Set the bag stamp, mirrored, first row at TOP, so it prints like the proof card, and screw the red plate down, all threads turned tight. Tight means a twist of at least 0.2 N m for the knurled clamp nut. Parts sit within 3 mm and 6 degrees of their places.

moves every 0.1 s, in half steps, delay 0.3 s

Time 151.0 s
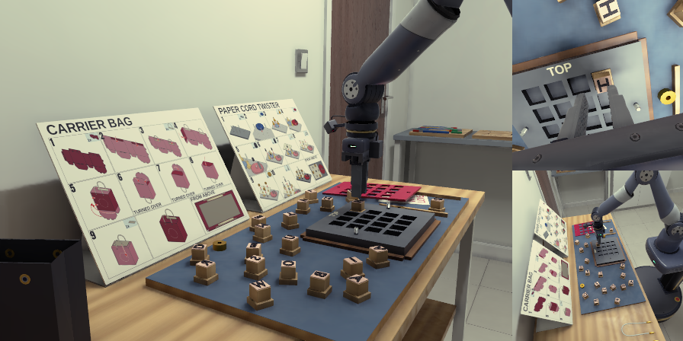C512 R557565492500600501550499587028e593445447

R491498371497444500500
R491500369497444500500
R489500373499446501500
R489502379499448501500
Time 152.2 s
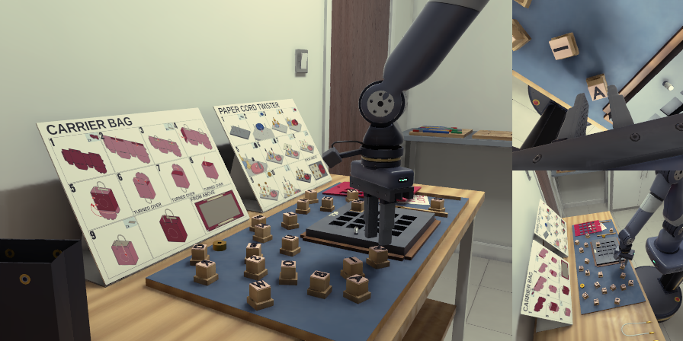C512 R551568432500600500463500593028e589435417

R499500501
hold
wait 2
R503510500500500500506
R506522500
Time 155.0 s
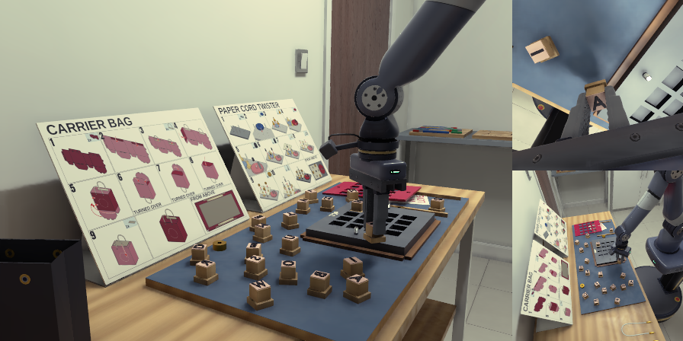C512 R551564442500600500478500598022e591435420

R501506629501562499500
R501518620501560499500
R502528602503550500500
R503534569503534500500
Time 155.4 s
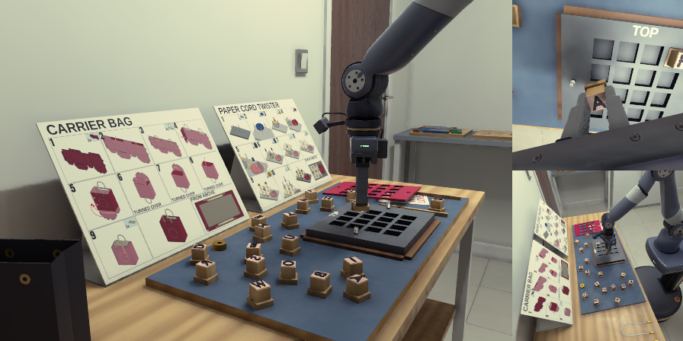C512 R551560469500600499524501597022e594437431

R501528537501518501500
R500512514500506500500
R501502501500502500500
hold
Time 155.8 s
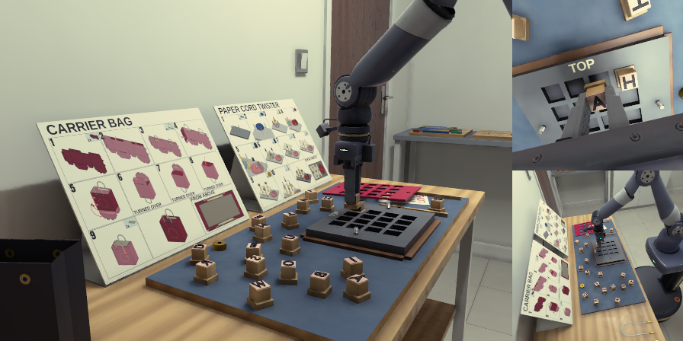C512 R552567488500600500554500584022e590445444

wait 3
R500498497
hold
R501498499
hold
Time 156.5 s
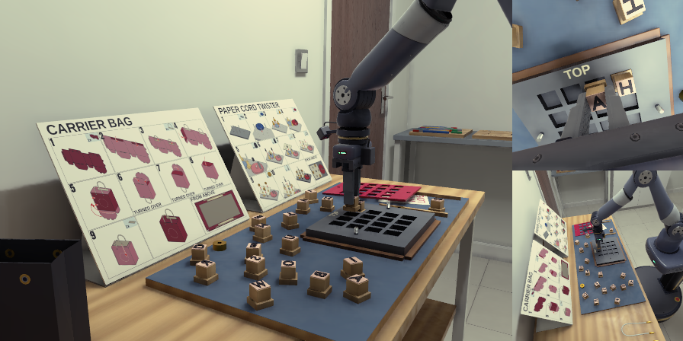C512 R552567489500600500555500583022e589447446

hold
R501500499
R501506499501500501500
R503510500503500503500
R503510500
R501510499
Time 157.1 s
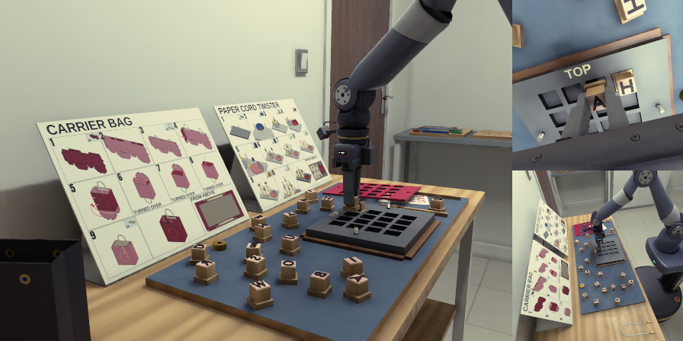C512 R552567489500600500555500583022e589446446

R501510499
R501510499
R501510499
R501510499
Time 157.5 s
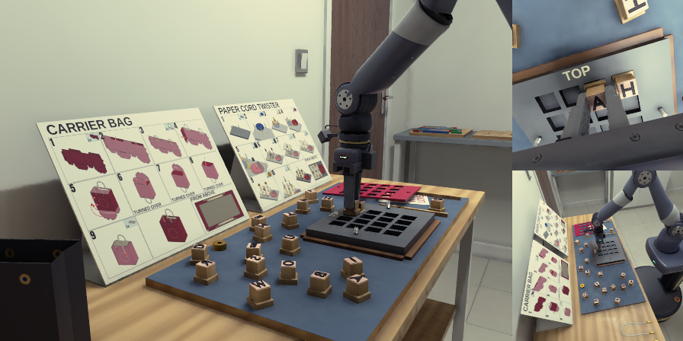C512 R552570489499600501555500583022e589447446

hold
hold
R503498500500500500510
R503498500500500500506
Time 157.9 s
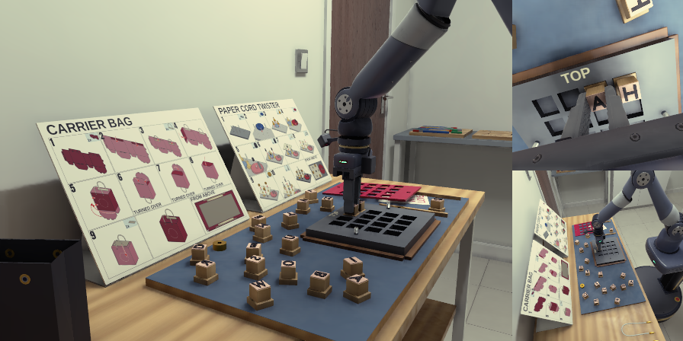C512 R552572489499600501555500583022e588448447

hold
R500500500
R500498500
R501484499
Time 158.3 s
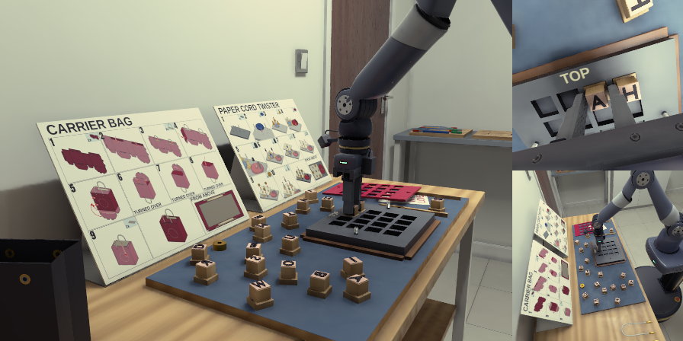C512 R552572489499600501555500583031e588448448

R501470499
R503466503500502500500
R504466513500508500500
R511478541499524499500
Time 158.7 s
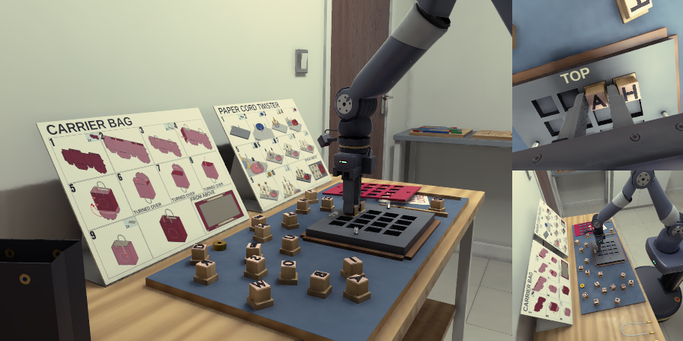C512 R552571489499600501555500583028e589448447

R517492572499540499500
R526500603499558499500
R529500620500570500500
R531502627500574500500
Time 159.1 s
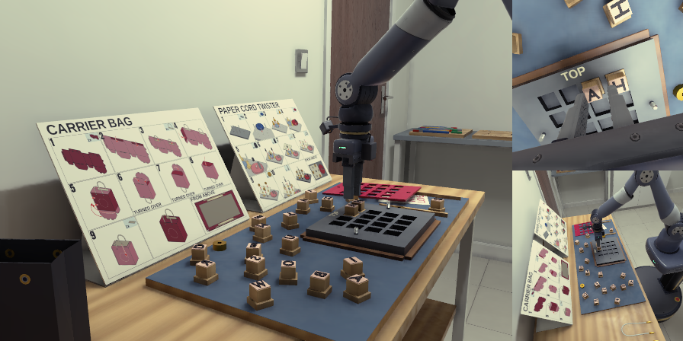C512 R553565493499600501562500578028e591446446

R529506620500568500500
R524516590501552499500
R517522558501534499500
R508516527501516501500
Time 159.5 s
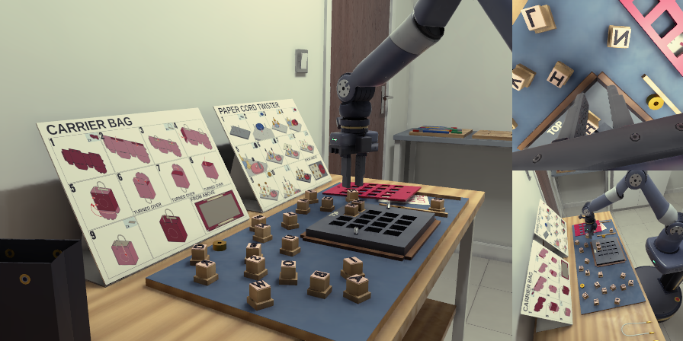C512 R558565518500600500592500539028e593455460

R502506507501504501500
hold
R500498497
R501498499500500500506
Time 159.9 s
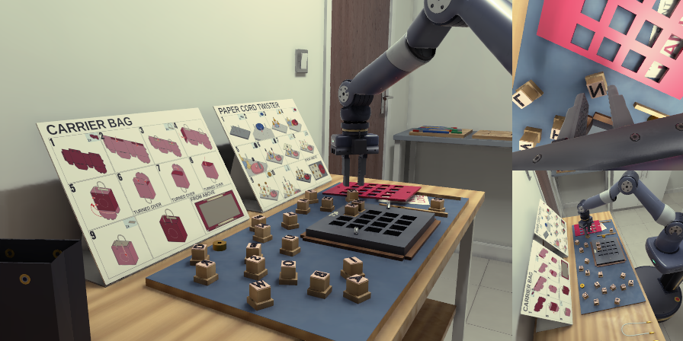C512 R562569532500600499599500512028e594465469

R501506499
R501518499
R501524499
R500524500
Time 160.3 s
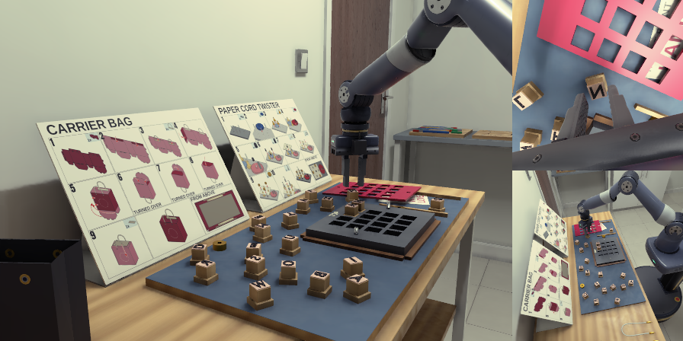C512 R562569532500600500599500512028e594465469

R500516500
R500510497
hold
R501500499
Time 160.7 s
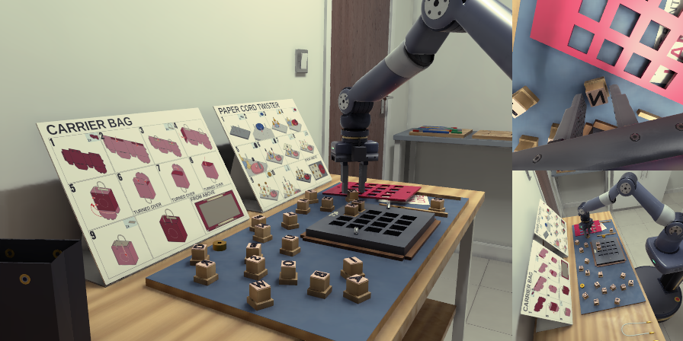C512 R562574532500600500599500512034e593467470

hold
hold
R501498499501502499466
hold
R500498497500500500500
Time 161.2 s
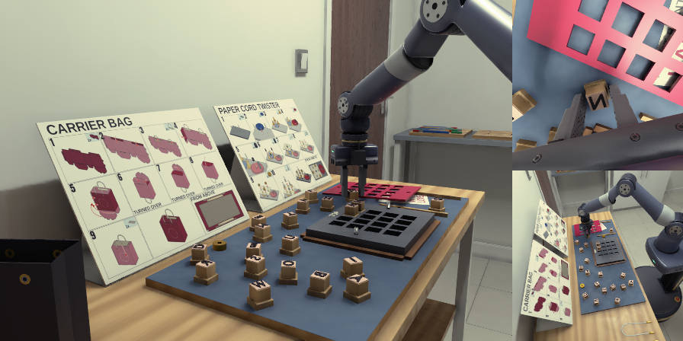C512 R562575532500600500599500512034e593468471

hold
hold
hold
hold
hold
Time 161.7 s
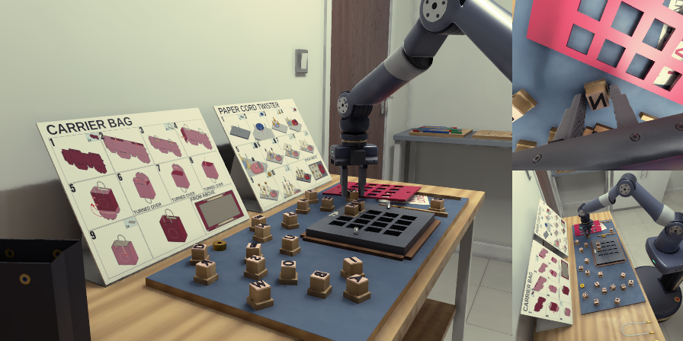C512 R562575532500600500599500511034e593468470

hold
hold
hold
R501484496500498500500
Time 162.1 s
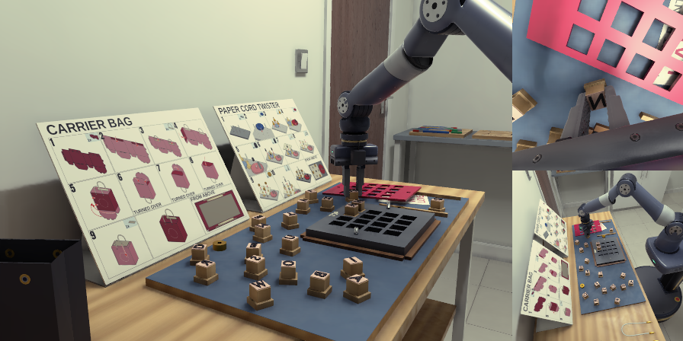C512 R562575532500600500599500511022e593468471

R498468487500494500500
R489446462500482500500
R482432435500470500500
R473440407500456500500
R468464389499446501500
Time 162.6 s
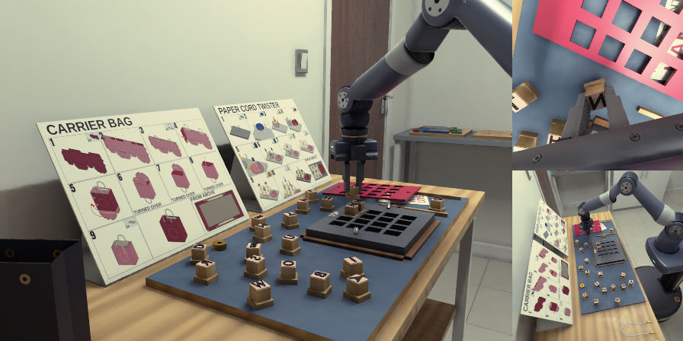C512 R561571530500600500599500515022e593466469

R468486383499444501500
R467494382500444500500
R467498385500446500500
R470500396497450500500
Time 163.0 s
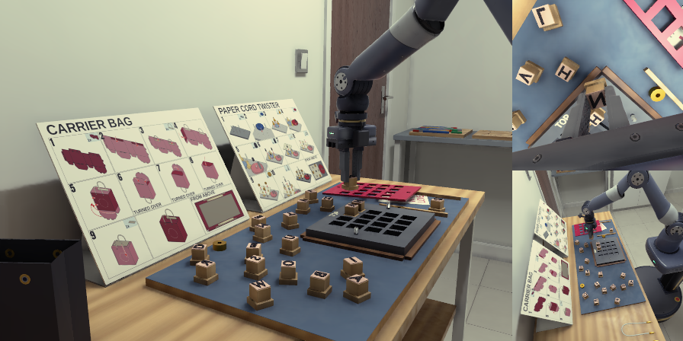C512 R555561509500600500588500548022e593452456

R477510420497460500500
R486522448499474501500
R494530475500488500500
R500530492500496500500
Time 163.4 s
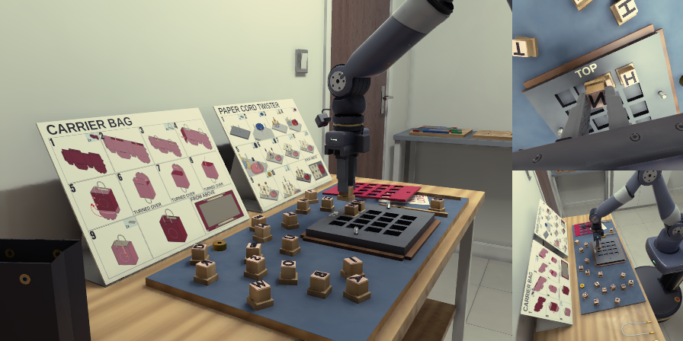C512 R548561486500600500562500578022e590444442

R501520499
R501506501
hold
hold
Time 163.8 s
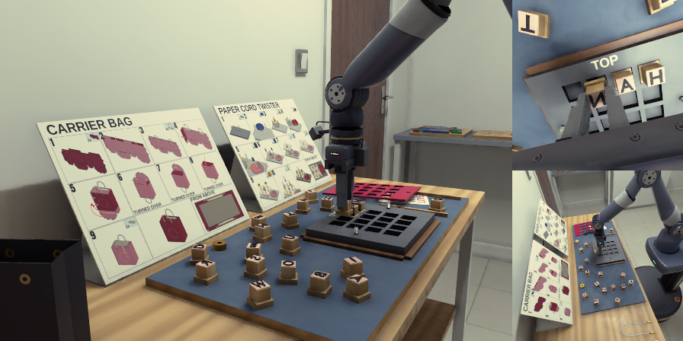C512 R546567481500600500555500584022e587445441

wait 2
R501502499
R504506499501502501500
R504508499
R503510500501500501500
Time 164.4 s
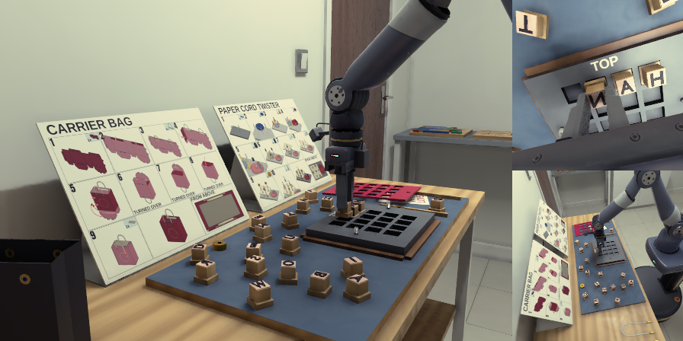C512 R546567481500600500555500583022e587445442

R501510499
R501510499
R501510499
R503508500
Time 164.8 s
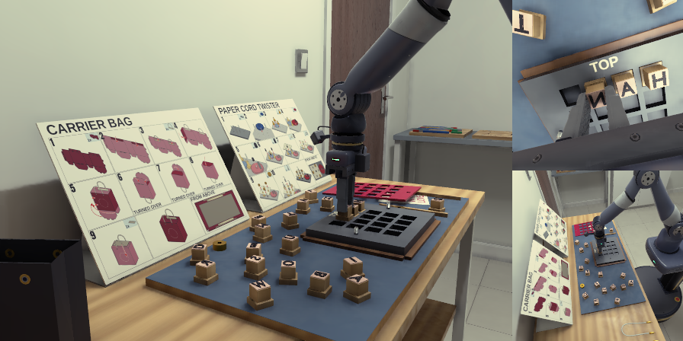C512 R547570481499600501556500583022e586446442

hold
hold
R500500500500500500510
R500500500500500500506
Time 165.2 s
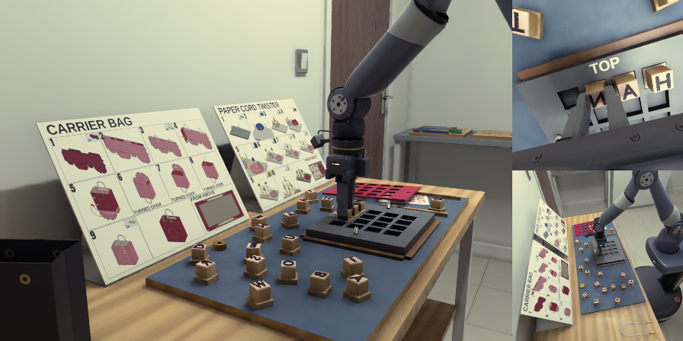C512 R547571481499600501556500583022e586447443

hold
hold
R503494500
R503480500
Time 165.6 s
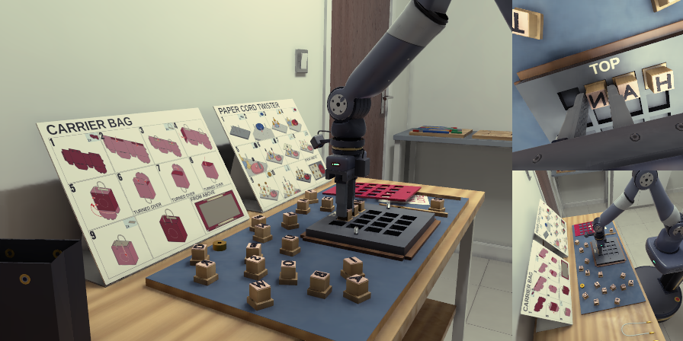C512 R547572481499600501556500583028e585447443

R501468499
R496468496500502500500
R484476490500508500500
R460486475500518500500
R433496457500530500500
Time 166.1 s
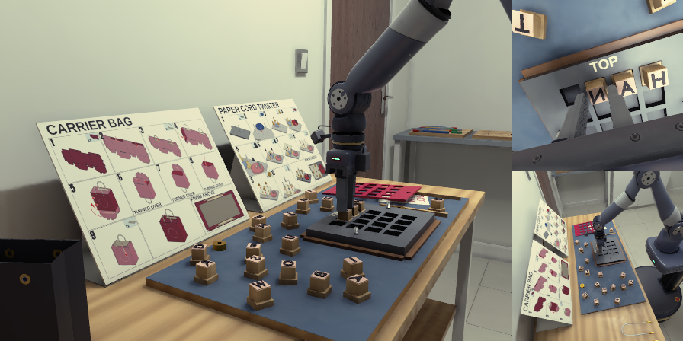C512 R547568481499600501556500583028e587445441

R407500444499540499500
R396500438499544499500
R393500436500546500500
R393498436500548500500
